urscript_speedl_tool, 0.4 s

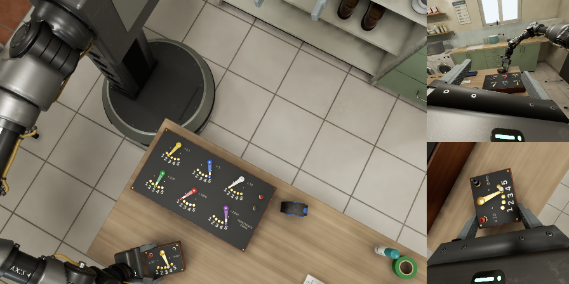R -156 1019 -160, 49 87 12, 24 0 -97, 80. L 146 627 379, -45 7 -89, -82 36 44, 110. Camera 1054, 1 98 17, 100 -1 0

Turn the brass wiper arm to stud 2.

speedl(in_tool([0.097, -0.017, -0.134, 0.02, 0.01, -0.04]), a=5) # right
rq_move(93) # right
speedl(in_tool([0.000, 0.000, 0.000, 0.00, 0.00, 0.00]), a=5) # left
rq_move(0) # left
